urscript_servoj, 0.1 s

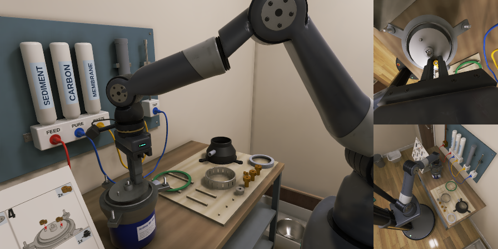R joints -29 45 63 -1 71 132, 541 265 160, 1 -1 -100, 97 -22 1, 14. Torso joints 484. Base. Camera 100 582 457, 61 -73 -29, -77 -63 -4
servoj([-0.5075, 0.7853, 1.1046, -0.0101, 1.2468, 2.3082])
rq_move(224)
set_torso([0.484])
set_base([0.000, 0.000, 0.0000])

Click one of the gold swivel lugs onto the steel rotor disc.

servoj([-0.5069, 0.7765, 1.0950, -0.0058, 1.2641, 2.3008])
rq_move(255)
